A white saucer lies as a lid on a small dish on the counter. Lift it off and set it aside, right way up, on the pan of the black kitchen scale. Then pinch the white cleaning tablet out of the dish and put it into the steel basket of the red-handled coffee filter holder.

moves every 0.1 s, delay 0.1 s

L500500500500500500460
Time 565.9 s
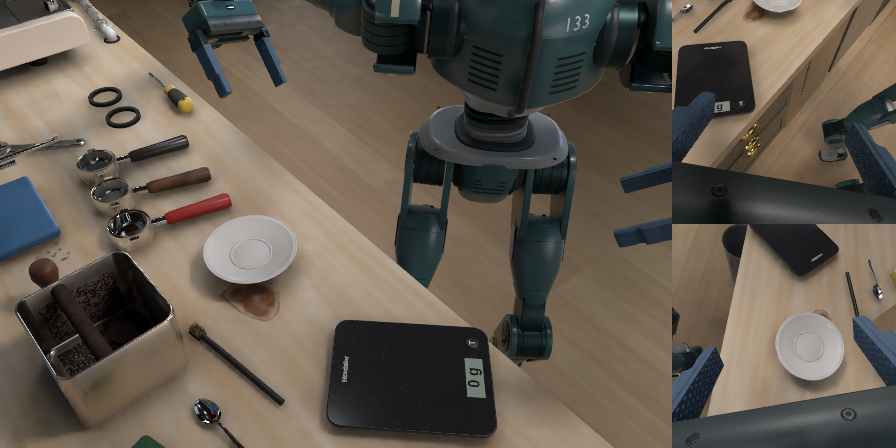C544 R468623450542568440443469424110e461613551 L583628388423558527540511591110e669637418

L495502500498501501460
L486505501495502502460
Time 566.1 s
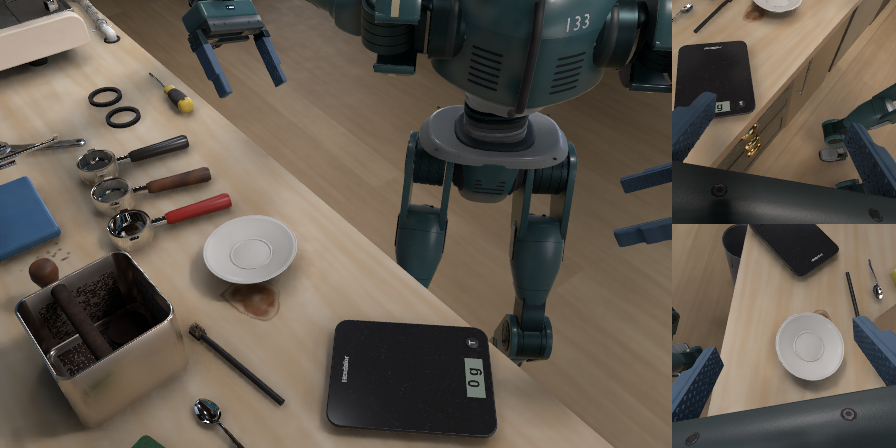C544 R468623450542568440443469424110e461613551 L583628388423558527540511591109e669637418

L474510503491503503460
L463514504487504504460
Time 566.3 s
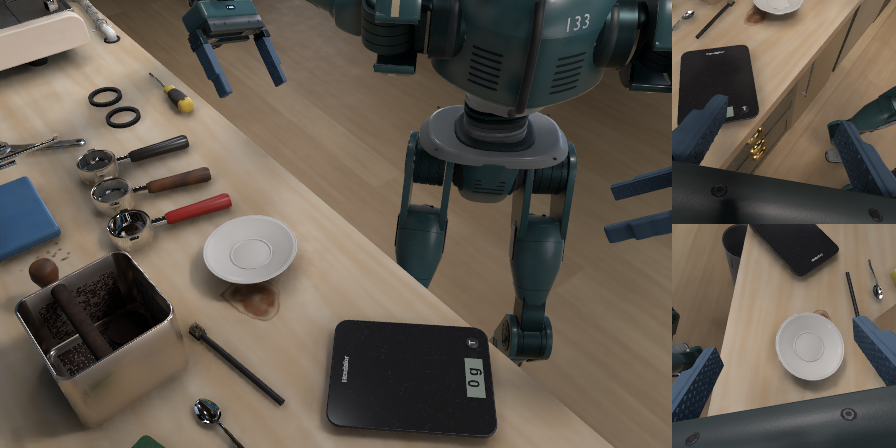C544 R468623450542568440443469424110e461613551 L579629389423558525542517589086e668638417

L457517506484505505460
L454518508483505505460
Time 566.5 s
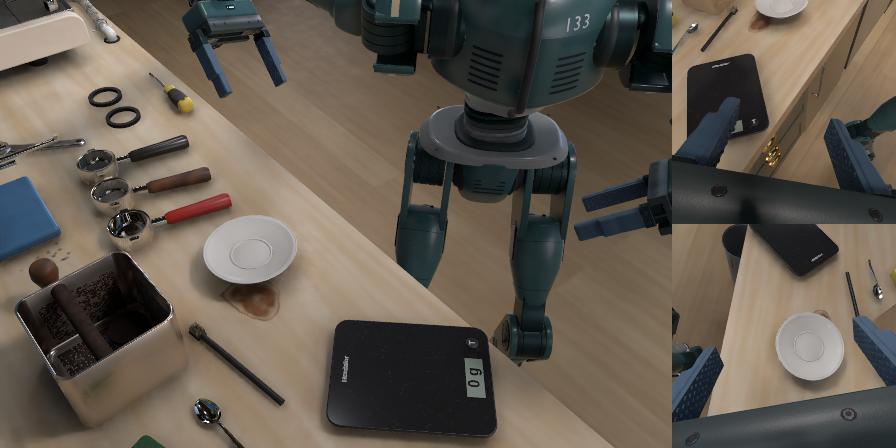C544 R468623450542568440443469424110e461613551 L570633390421558522544528585068e665640416

L453519511483505505500
L455519513483506506500
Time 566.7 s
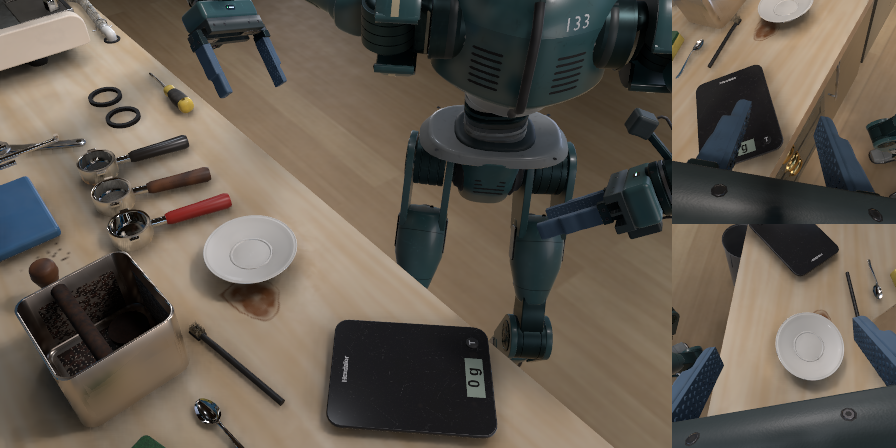C544 R468623450542568440443469424110e461613551 L560637392420557517546540579050e660643415

L456520515483506506500
L456520516483505506500
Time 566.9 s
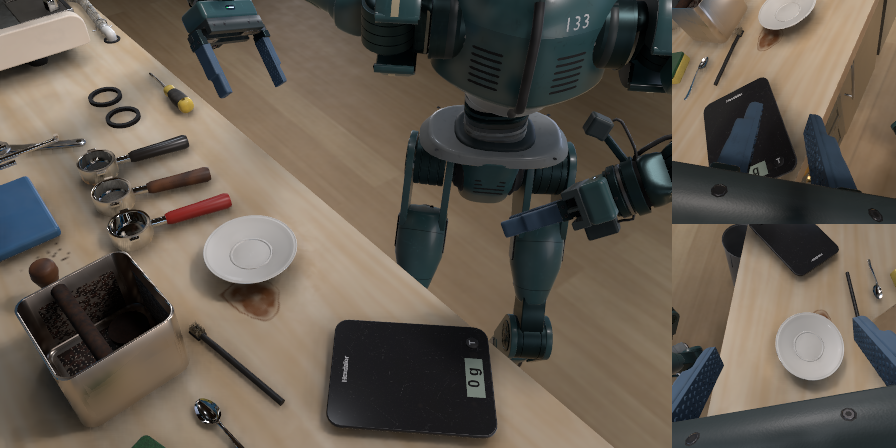C544 R468623450542568440443469424110e461613551 L550641395418556514548552571033e655647415

L457521518483505506500
L458521519483505505500
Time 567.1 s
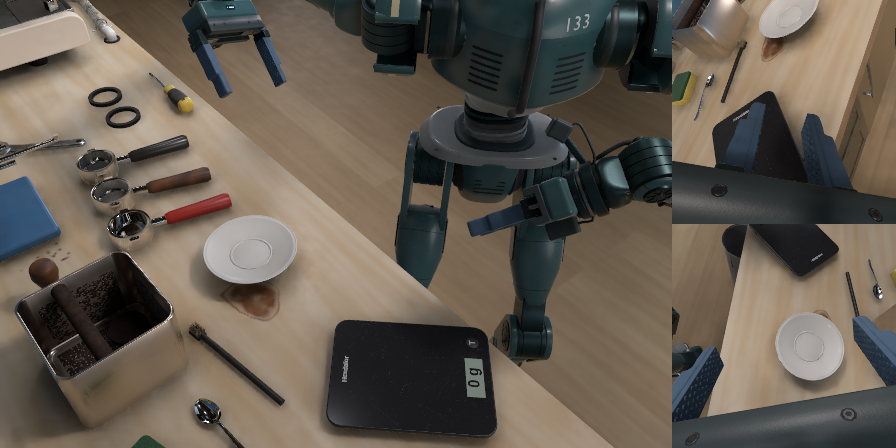C544 R468623450542568440443469424110e461613551 L543644398417554511548560564033e651650415

L459521520483505505500
L459522521483506506500
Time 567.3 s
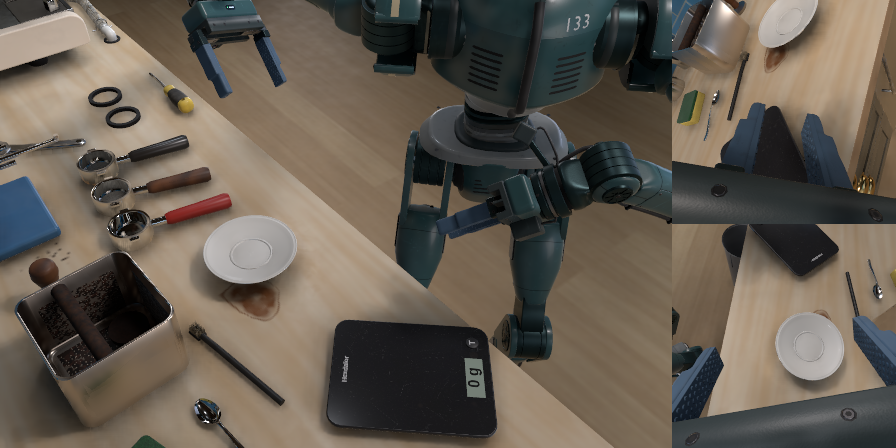C544 R468623450542568440443469424110e461613551 L531650403415552507547571551033e646653415

L460522521483506506500
L460523521483505505500
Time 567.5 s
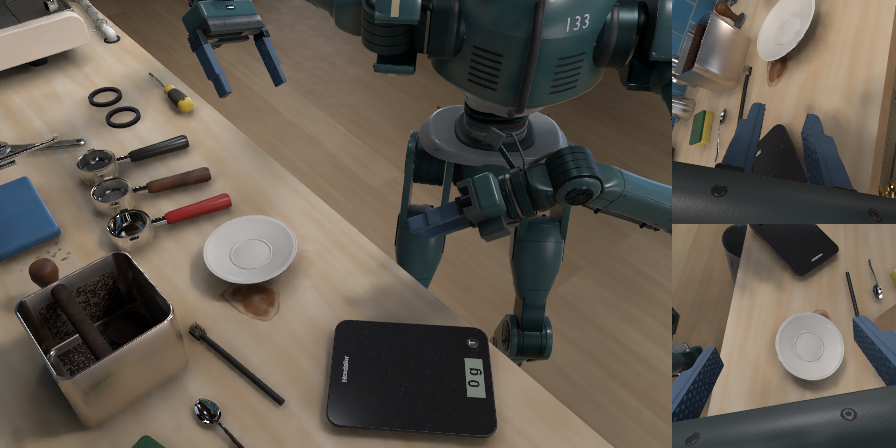C544 R468623450542568440443469424110e461613551 L522655408413548505546579539033e640656416

L460523521483505505500
L461525521483506506500
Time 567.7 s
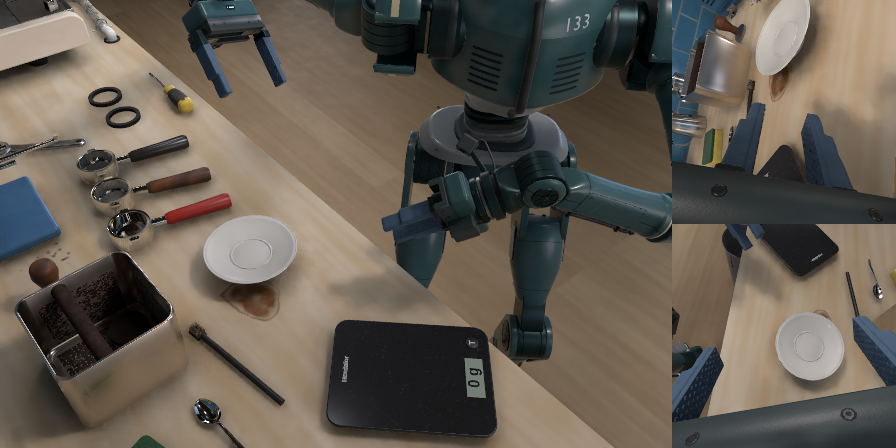C544 R468623450542568440443469424110e461613551 L513660413411545502544586527033e635659417

L461525519484505506500
L462526516485504505500
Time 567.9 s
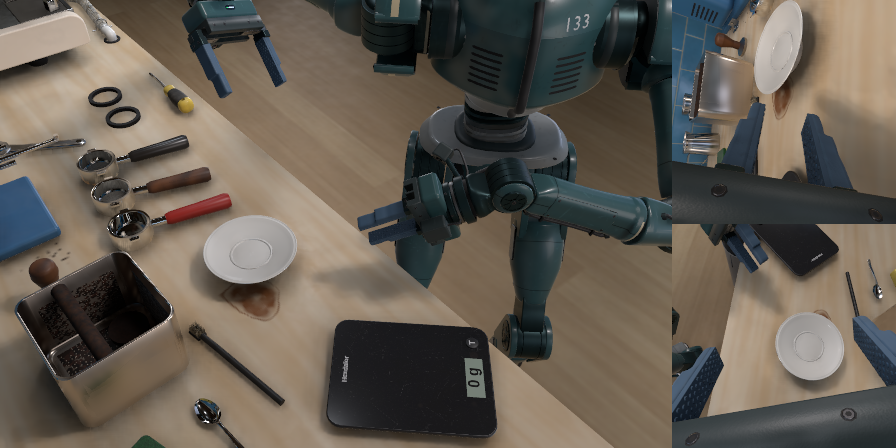C544 R468623450542568440443469424110e461613551 L505665418409541501541590514033e629663419

L467523511488503503500
L476518505
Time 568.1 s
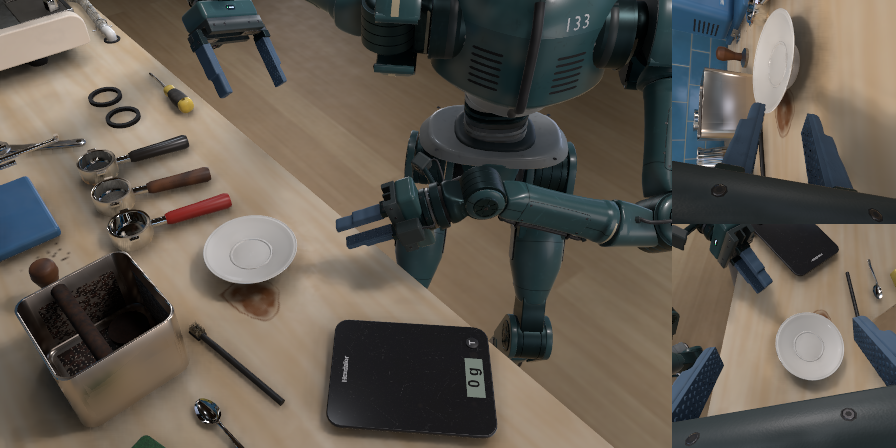C544 R468623450542568440443469424110e461613551 L497670421407538500538592503033e623666422

L486511501
hold
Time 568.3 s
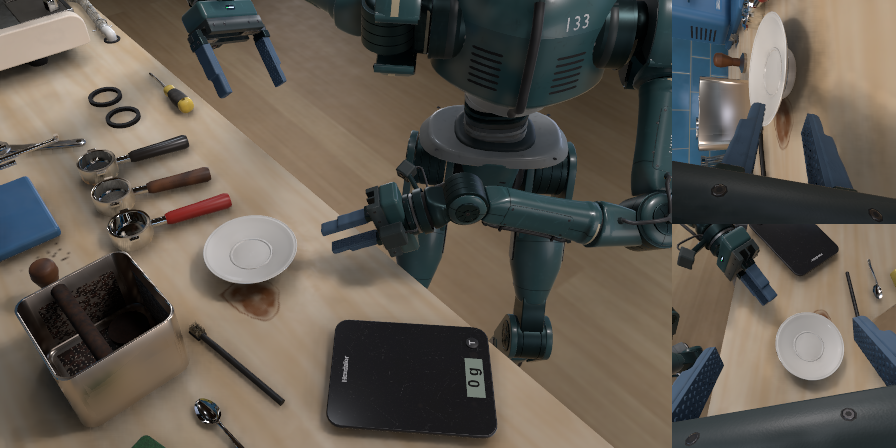C544 R468623450542568440443469424110e461613551 L492673422407538499538593500033e618667424

hold
hold
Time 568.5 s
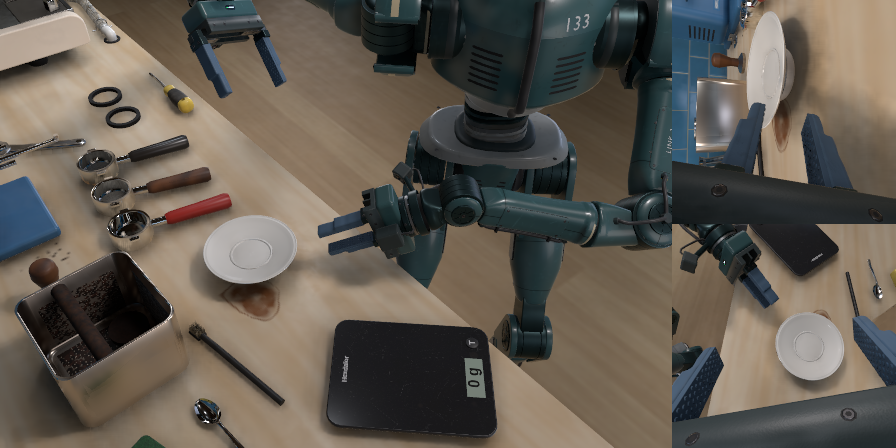C544 R468623450542568440443469424110e461613551 L492674422407538499538593500033e617667424

hold
L500500499
hold
L500500499
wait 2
L490503500
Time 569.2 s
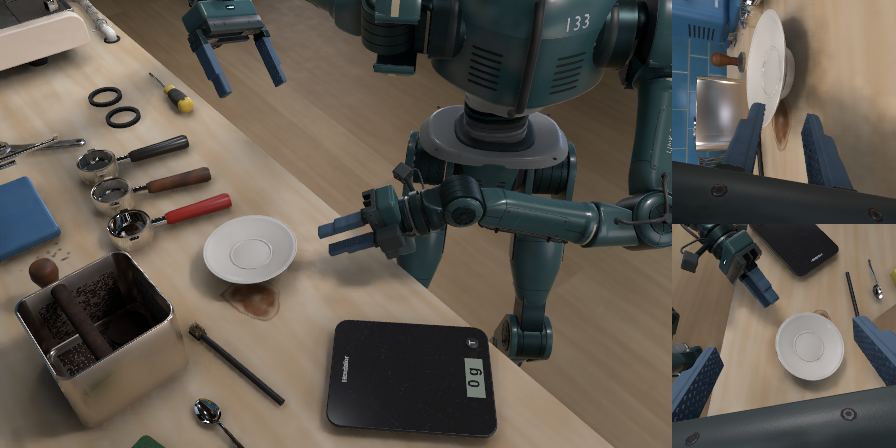C544 R468623450542568440443469424110e461613551 L492674422407538499538593500033e617667424

L480505500
L475507500
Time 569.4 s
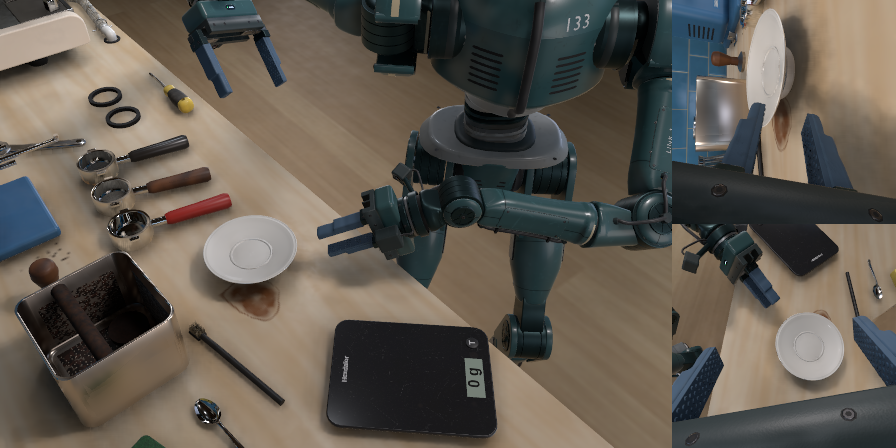C544 R468623450542568440443469424110e461613551 L490674422407538499538593500033e615667424

L475508499
L479508499
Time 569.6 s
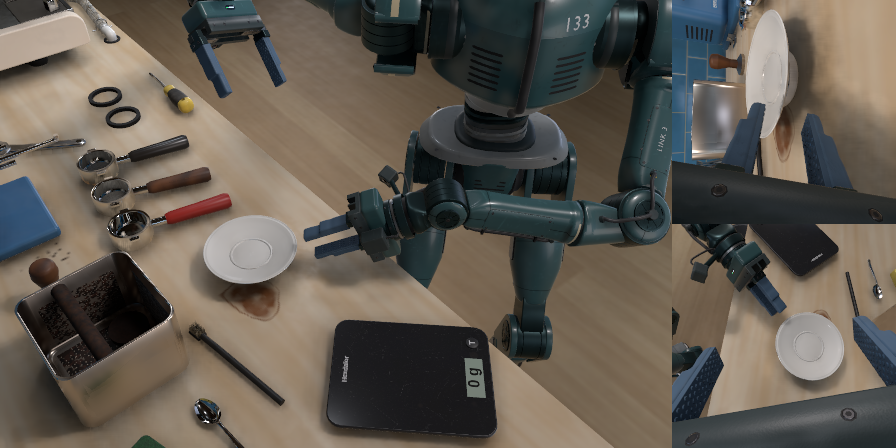C544 R468623450542568440443469424110e461613551 L485676422407538499538593500033e610666425

L483506500
L491504500
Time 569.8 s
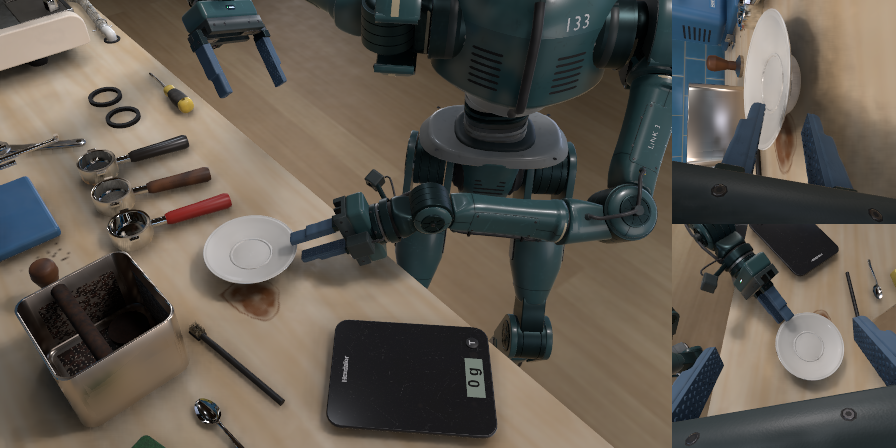C544 R468623450542568440443469424110e461613551 L480678422407538499538593500033e605664426

hold
hold
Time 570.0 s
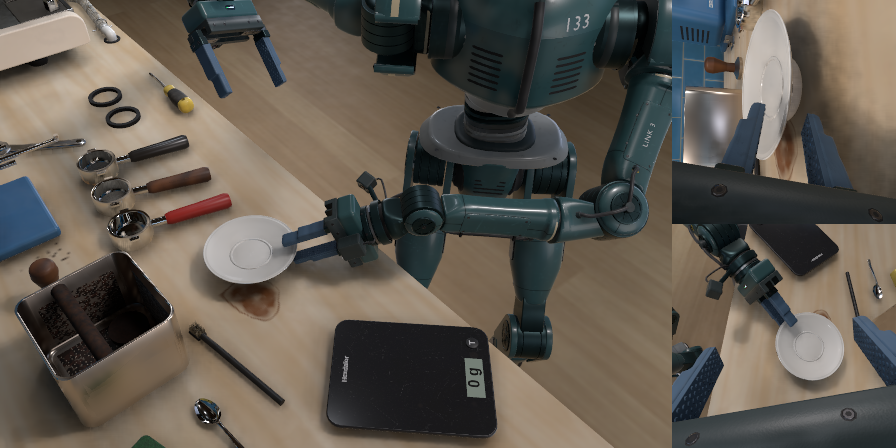C544 R468623450542568440443469424110e461613551 L477679422407538499538593500033e603664427

hold
L500500500500500500468
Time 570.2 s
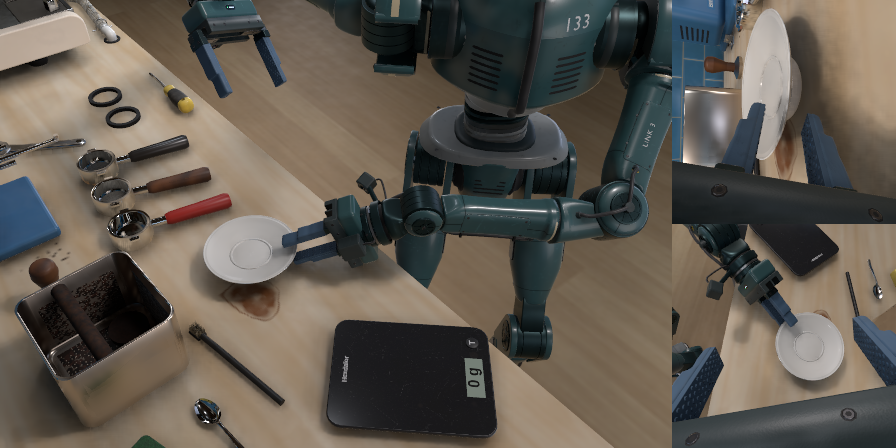C544 R468623450542568440443469424110e461613551 L477679422407538499538593500033e603664427

hold
hold
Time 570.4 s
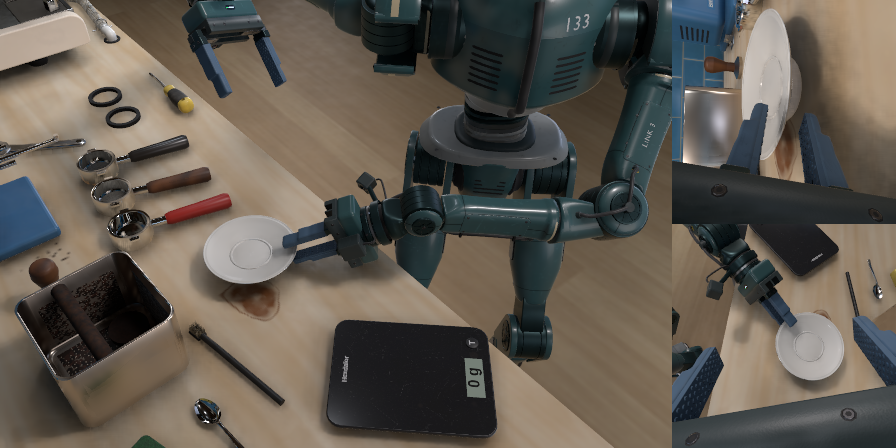C544 R468623450542568440443469424110e461613551 L477679422407538499538593500028e603664427

hold
hold
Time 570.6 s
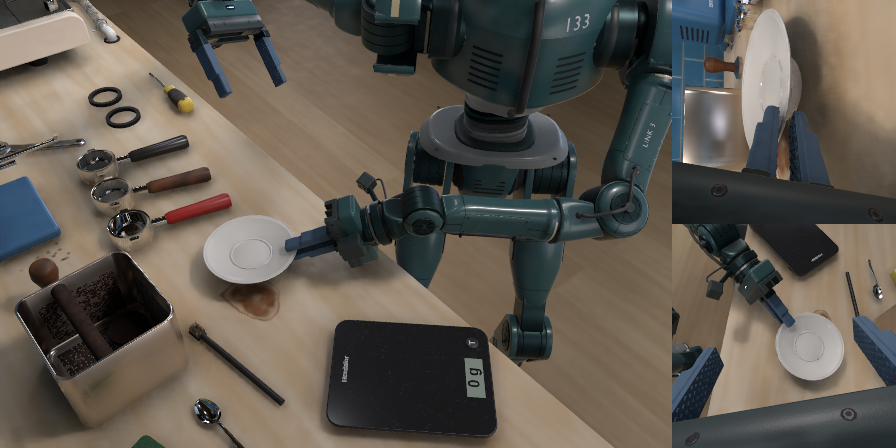C544 R468623450542568440443469424110e461613551 L477679422407538499538593500006e603664427

hold
L501495499
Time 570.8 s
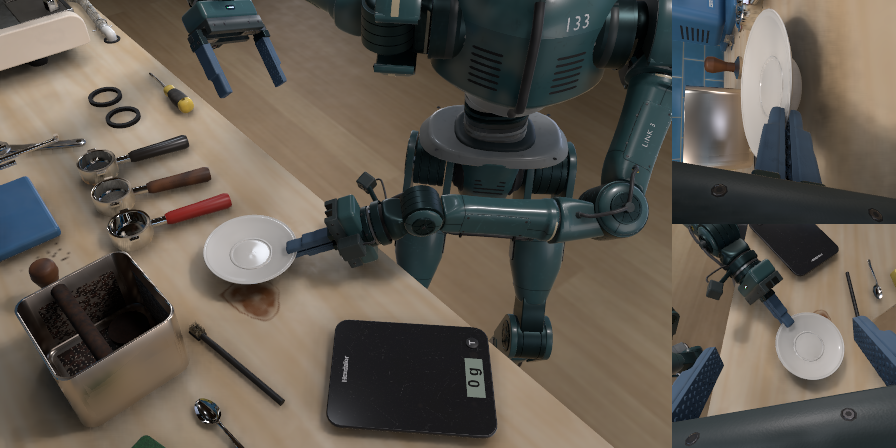C544 R468623450542568440443469424110e461613551 L477679422407538499538593500002e603664427

L502487498
L506476494
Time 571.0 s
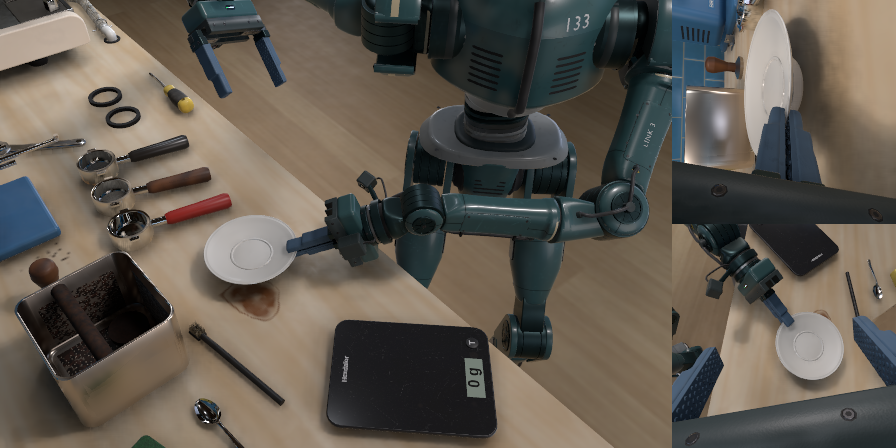C544 R468623450542568440443469424110e461613551 L478677421408538499538592500002e603664427

L512467489
L522469479
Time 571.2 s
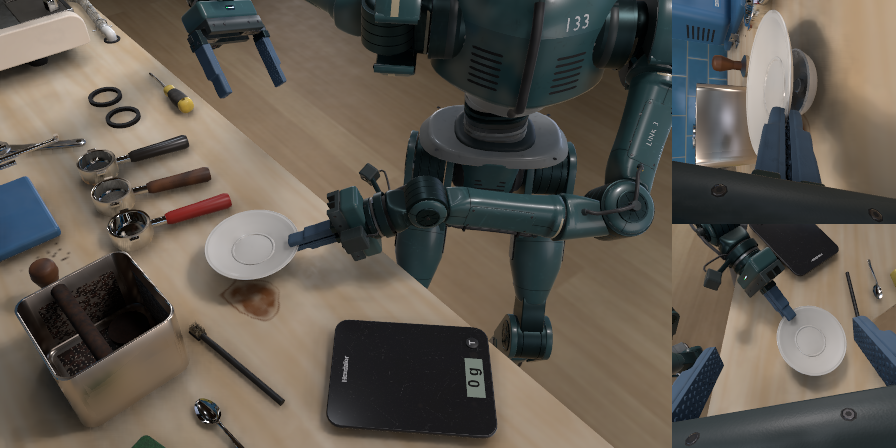C544 R468623450542568440443469424110e461613551 L479672420408538499538592500002e604662425

L532482471e529494486
L538493464500499501500e535498488
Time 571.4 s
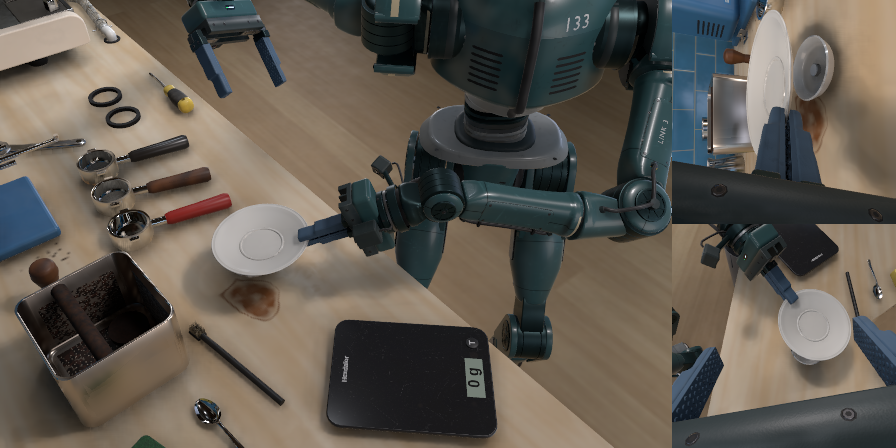C544 R468623450542568440443469424110e461613551 L483667416408538499538592500002e608659421

L539498462
L540498462500499501500
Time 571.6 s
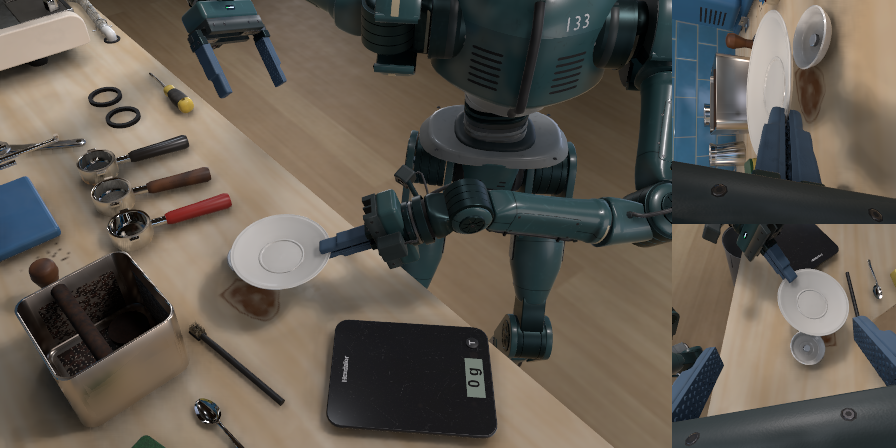C544 R468623450542568440443469424110e461613551 L493665407408538499538592500002e615658419

L540499462
L540499462500499501500
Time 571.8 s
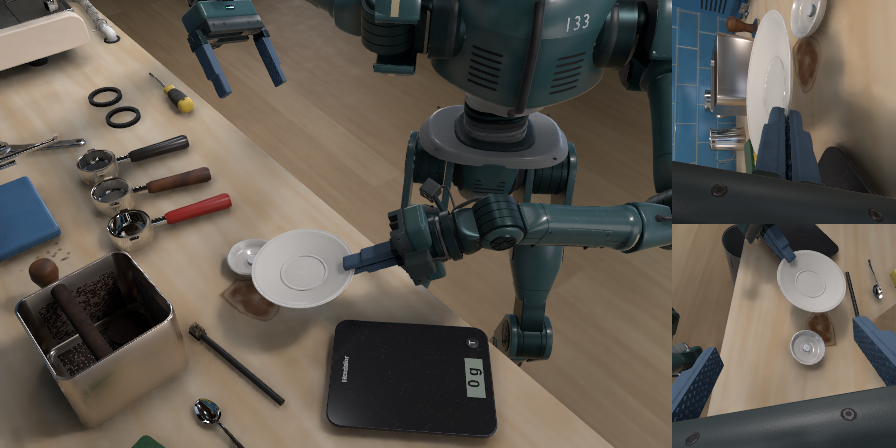C544 R468623450542568440443469424110e461613551 L502665398407538498538593501002e623657416

L540500461
L540501462500498500500
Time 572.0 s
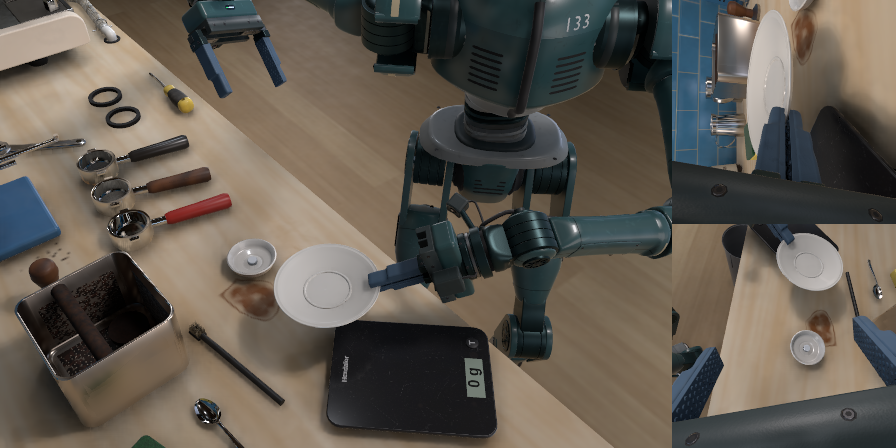C544 R468623450542568440443469424110e461613551 L511665390407538498538593501002e630656415

L540501462
L537506465
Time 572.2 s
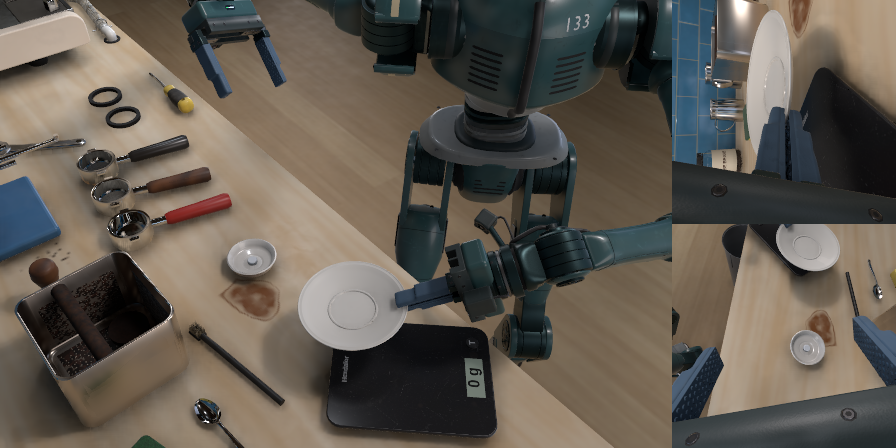C544 R468623450542568440443469424110e461613551 L517665383407538497538593501002e636656415

L533514468500499501500
L525519475
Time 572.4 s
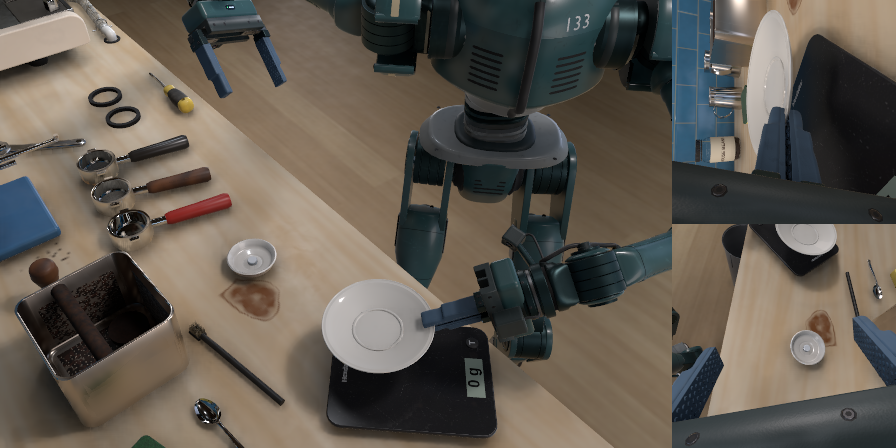C544 R468623450542568440443469424110e461613551 L527667374408538497538593502002e640656416

L516519484
L508514493
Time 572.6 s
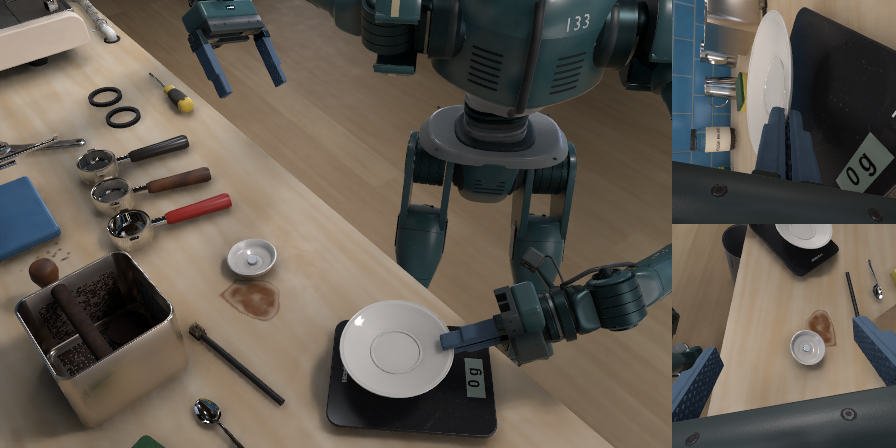C544 R468623450542568440443469424110e461613551 L531670370407537496537593502002e642658417

L503507498
hold
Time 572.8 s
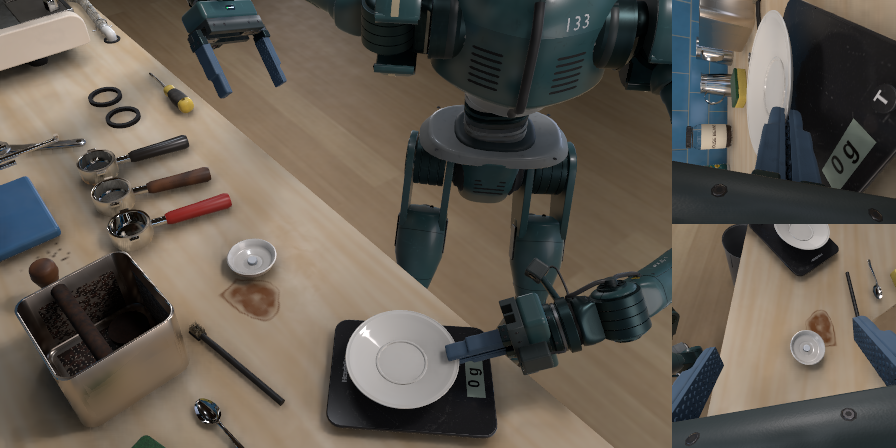C544 R468623450542568440443469424110e461613551 L533674368407537496537593502002e642660418

hold
hold
hold
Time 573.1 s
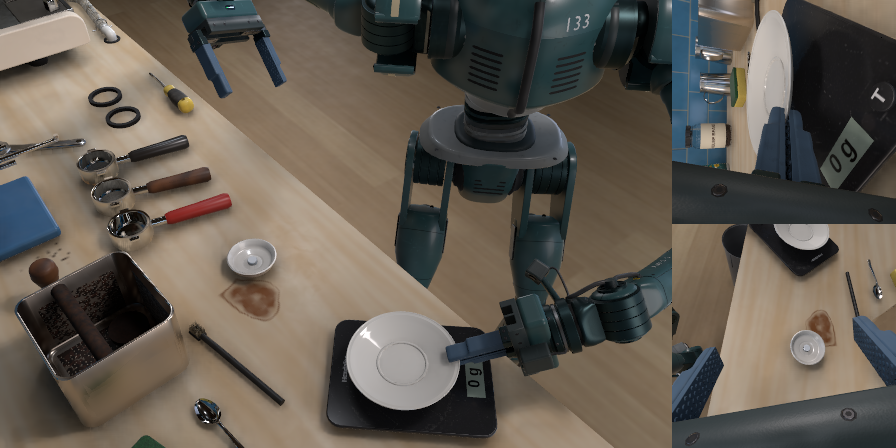C544 R468623450542568440443469424110e461613551 L533674368407538496538593502002e642660418

hold
L499499501
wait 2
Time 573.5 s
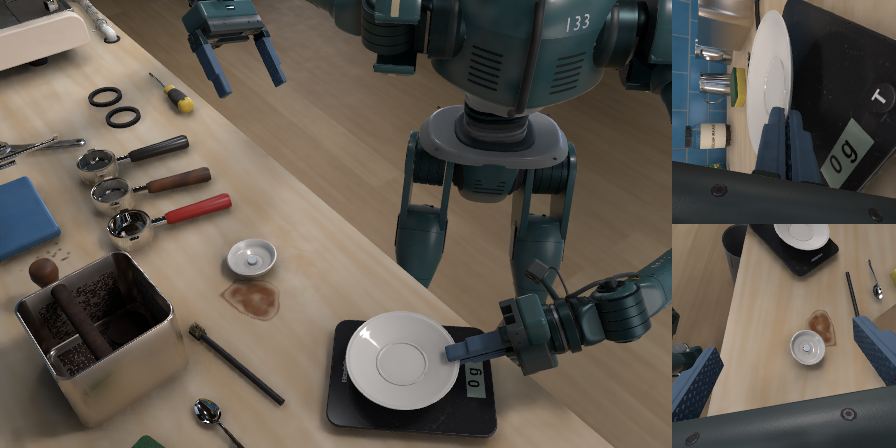C544 R468623450542568440443469424110e461613551 L533674368407538496538593502002e642660418

L500499500
hold
L500500500
L500503500
L500506500
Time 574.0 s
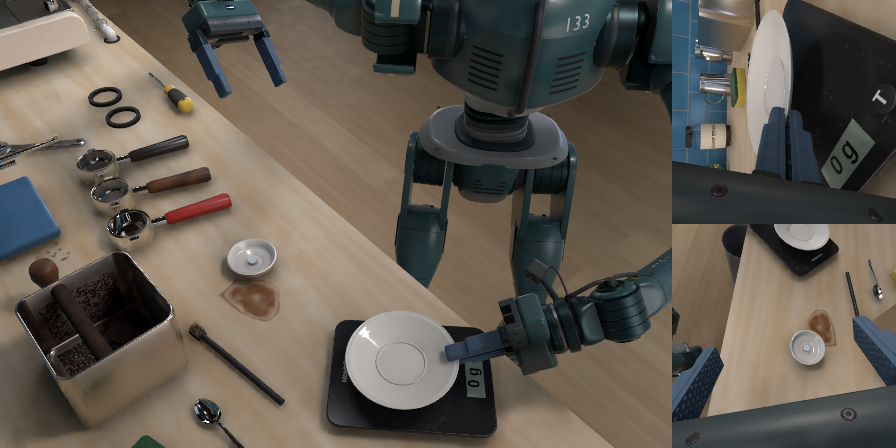C544 R468623450542568440443469424110e461613551 L533674368407538496538593502002e642660418

L500508500
L500508500
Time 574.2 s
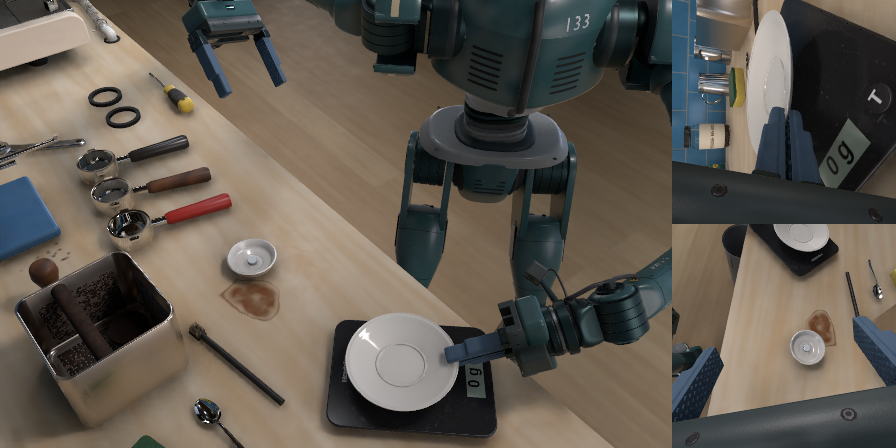C544 R468623450542568440443469424110e461613551 L533675368407538496538593502002e642660418

L500508500
L500507500
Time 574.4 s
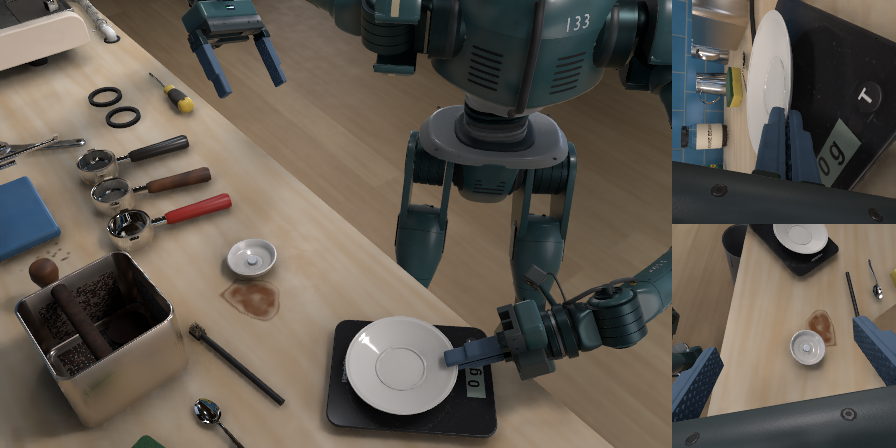C544 R468623450542568440443469424110e461613551 L533677368407538496538593502002e641661419

hold
hold
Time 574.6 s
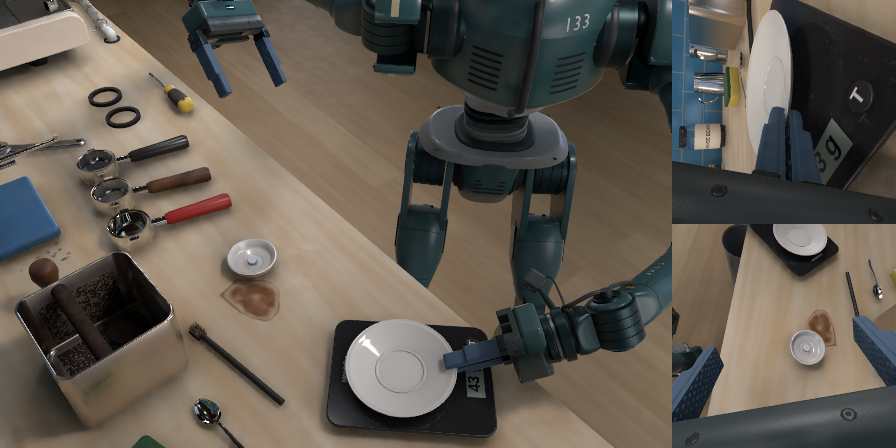C544 R468623450542568440443469424110e461613551 L533679368407538496537593502002e641662419

hold
hold
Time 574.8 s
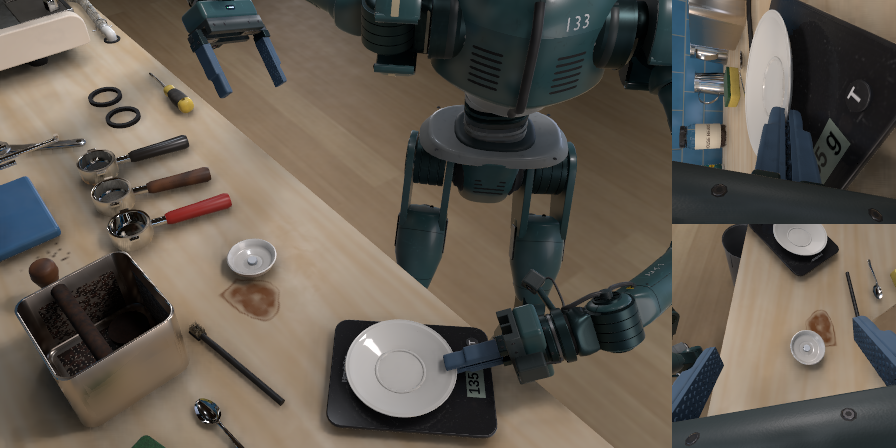C544 R468623450542568440443469424110e461613551 L533679368407537496537593502002e641662419

L500501500500500500511
hold
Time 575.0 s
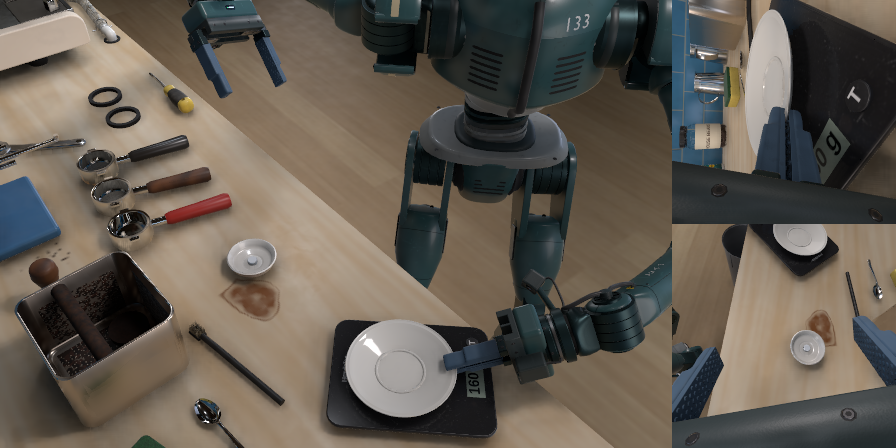C544 R468623450542568440443469424110e461613551 L533679368407537496537593502002e641662419

hold
hold
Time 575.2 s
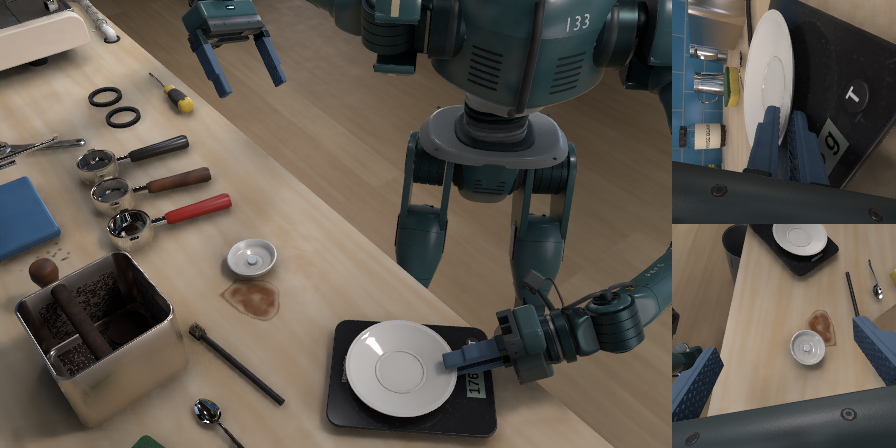C544 R468623450542568440443469424110e461613551 L533679368407537496537593502013e641662419

hold
hold
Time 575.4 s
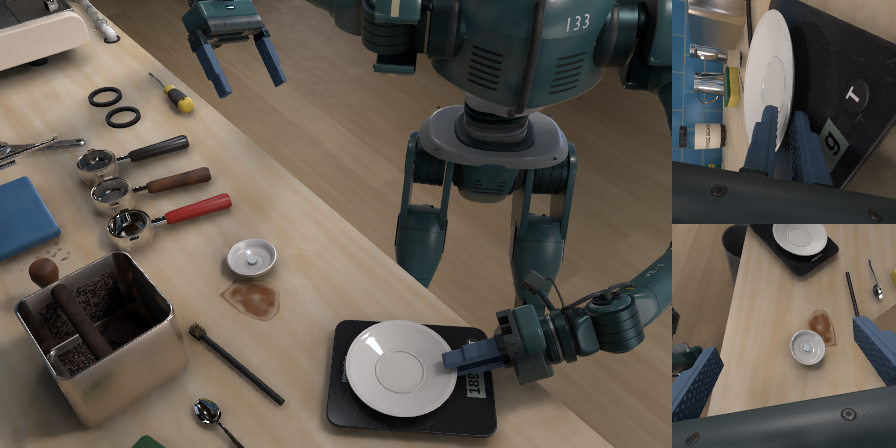C544 R468623450542568440443469424110e461613551 L533679368407537496537593502013e641662419

R497504494501503500460 L507497501
R493509487503506499460 L515493501
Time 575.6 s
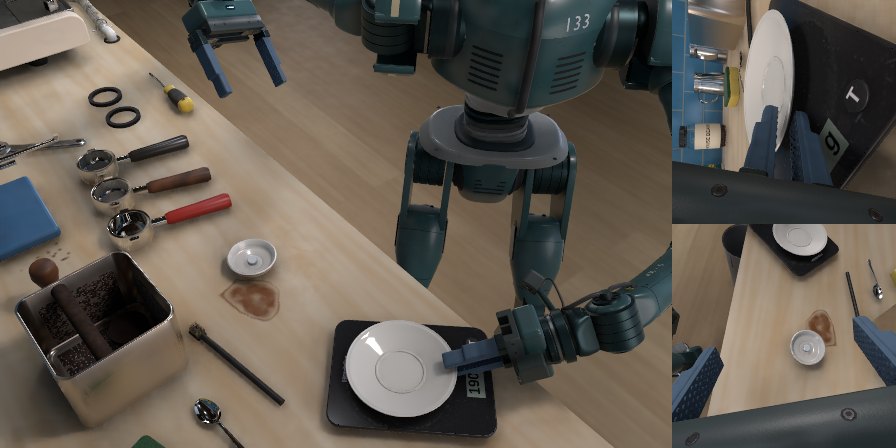C544 R468623450542568440443469424110e461613551 L533679368407537496537593502013e641662419

R490515479505510498460 L523489501
R488519474507514499460 L526485502
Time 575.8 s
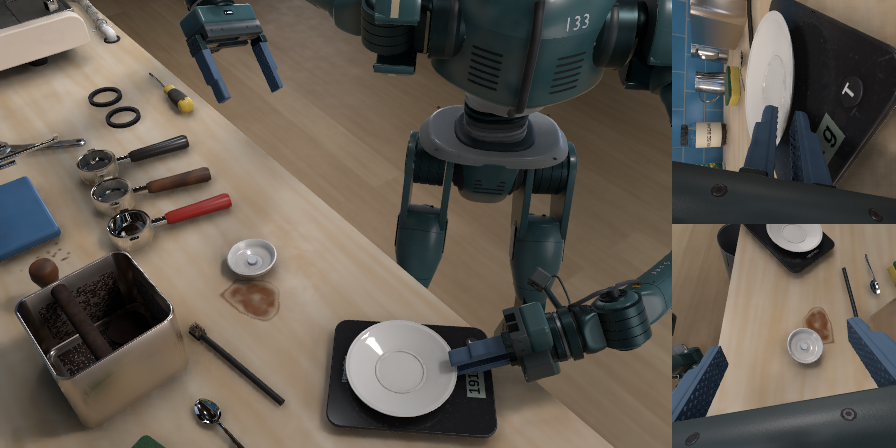C544 R466624448540569440439471426097e460612550 L536678368407537496537593502013e644662420

R489523474508516499460 L525475502
R492525475507516498460 L522465501
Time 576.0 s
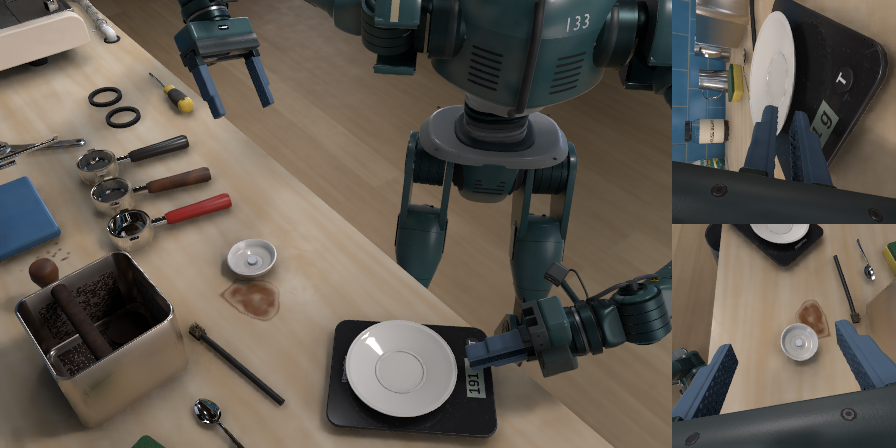C544 R464629442535572440432475431079e458609546 L542675369407537496537593502013e649661420

R494526478507517498460 L520461501
R496526481508517498465 L517464502
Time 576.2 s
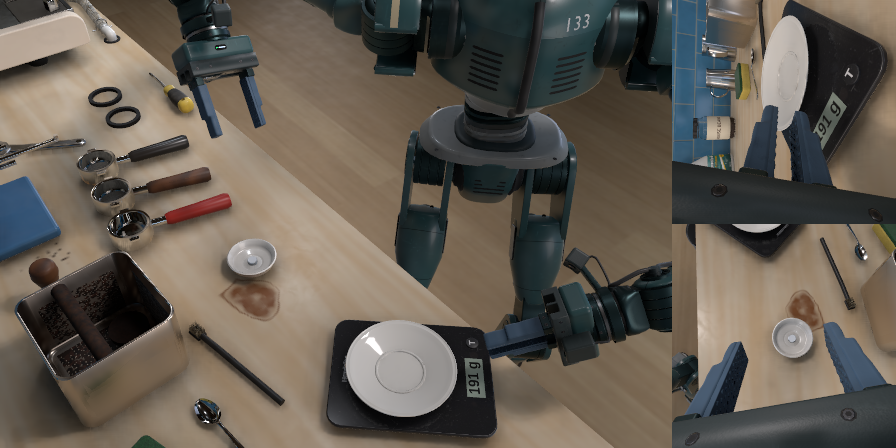C544 R462634437529575440424480438061e456607543 L547667369407537496537593502013e654658420

R499525484508517498500 L512472501
R501525487507517499500 L508482500
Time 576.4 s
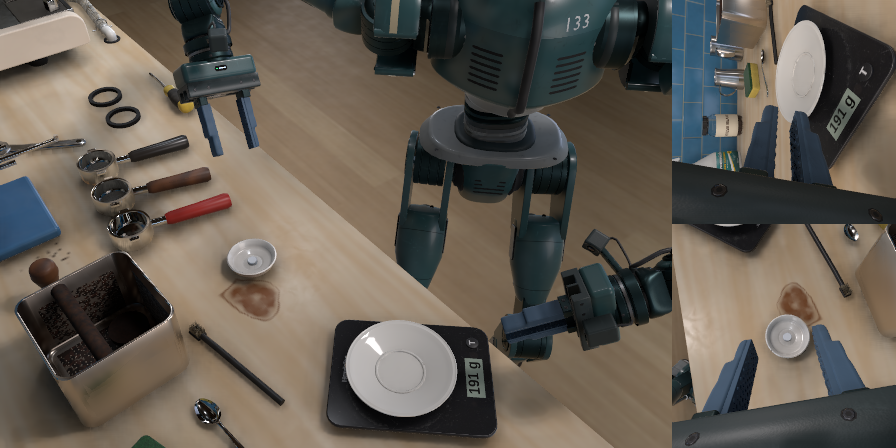C544 R461640433523578442416485447043e454605539 L551659369407537496537593502013e658655419

R502525490507517499500e493498484 L504491500
R503524492508517498500e492500483 L501497501
